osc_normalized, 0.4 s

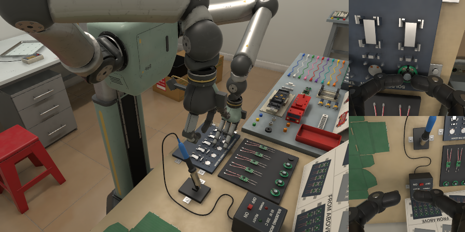R 467 -264 311, 1 0 -100, 1 100 0, 16, tips 0 -18 129, 23 99 133, 0 16 131, -23 99 133. L 398 126 12, 0 -5 -100, 3 100 -5, 9, tips 0 14 129, 23 -98 133, 0 -12 131, -23 -98 133. Base. Camera 698 -694 711, -48 67 -57, 83 56 -4

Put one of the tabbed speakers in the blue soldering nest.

[0.000, 0.000, 0.000, 0.000, 0.000, 0.000, 0.75, 0.000, 0.000, 0.000, 0.000, 0.000, 0.000, 0.000, 0.000, 0.000, 0.000, 0.000, 0.000, 0.000, 0.000, 0.000, 0.000, 0.000, 0.000, 0.80, 0.000, 0.020, 0.006, 0.000, 0.024, 0.021, 0.000, -0.020, 0.000, 0.000, 0.023, 0.023, 0.000, 0.000, 0.000]
